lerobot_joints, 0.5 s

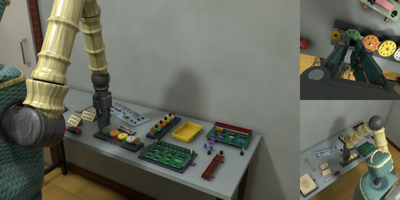R joints 155 0 13 134 -15 -21 33, 523 -130 85, 1 1 -100, -13 -99 -1, 15. Torso joints 546. Base. Camera -483 -908 715, 82 43 -38, 46 -89 0
{"j1.pos": 154.7, "j2.pos": 0.0, "j3.pos": 12.8, "j4.pos": 134.0, "j5.pos": -14.6, "j6.pos": -20.9, "j7.pos": 32.5, "grip.pos": 13, "t1.pos": 546.3, "forward.pos": 0.0, "left.pos": 0.0, "turn_left.pos": 0.0}

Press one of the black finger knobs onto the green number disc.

{"j1.pos": 154.2, "j2.pos": -0.3, "j3.pos": 12.7, "j4.pos": 134.2, "j5.pos": -14.6, "j6.pos": -20.4, "j7.pos": 32.6, "grip.pos": 8, "t1.pos": 546.3, "forward.pos": -0.1, "left.pos": 0.0, "turn_left.pos": 0.0}
